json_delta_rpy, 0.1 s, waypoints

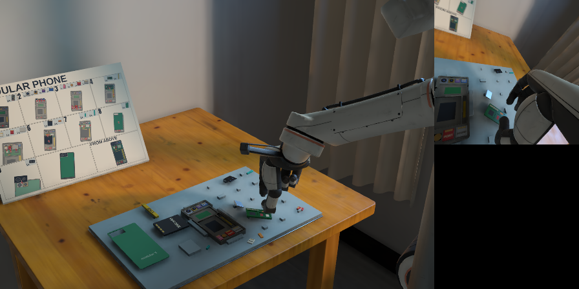R 467 139 801, 7 12 -99, 93 -37 2, 18, tips 24 39 155, 25 94 157, 8 62 105, -14 57 94, -30 55 85. Camera -494 671 1511, 82 -35 -45, -39 -92 0

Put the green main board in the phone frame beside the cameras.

{"arm": {"position": {"x": 1.6, "y": 3.3, "z": -4.9}, "rotation": {"roll": -0.4, "pitch": 0.0, "yaw": 1.1}, "thumb": {"thumb_x": 0.1, "thumb_y": 0.1, "thumb_z": 0.0}, "index": {"index_x": -0.1, "index_y": 0.0, "index_z": -0.1}, "middle": {"middle_x": 0.0, "middle_y": -0.1, "middle_z": 0.0}, "ring": {"ring_x": -0.1, "ring_y": 0.1, "ring_z": -0.3}, "little": {"little_x": -0.3, "little_y": 0.9, "little_z": -0.6}}}
